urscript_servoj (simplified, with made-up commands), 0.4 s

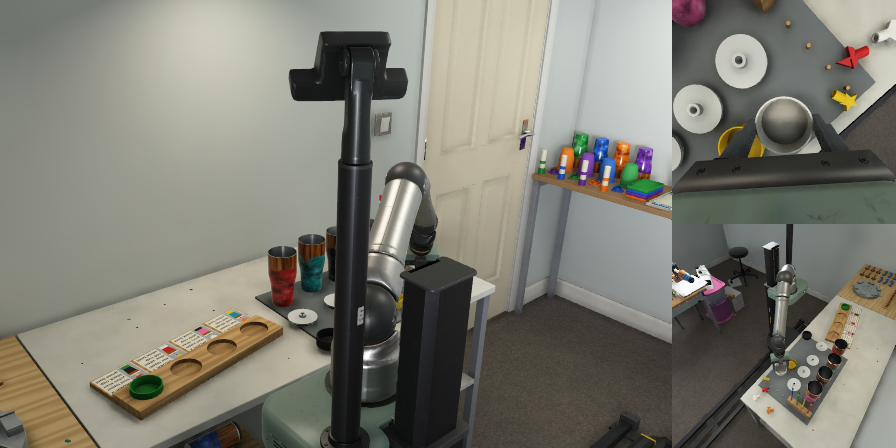R joints 57 59 -2 72 13 34 -27, 430 -585 77, 22 -18 -96, -64 -77 0, 75. Torso joints 587. Base. Camera -763 798 986, 70 -61 -38, -65 -76 2
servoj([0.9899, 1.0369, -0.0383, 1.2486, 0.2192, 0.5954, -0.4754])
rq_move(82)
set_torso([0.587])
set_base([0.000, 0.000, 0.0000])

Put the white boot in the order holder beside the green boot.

servoj([0.9005, 0.8309, -0.0272, 1.5686, 0.2094, 0.4785, -0.4566])
rq_move(96)
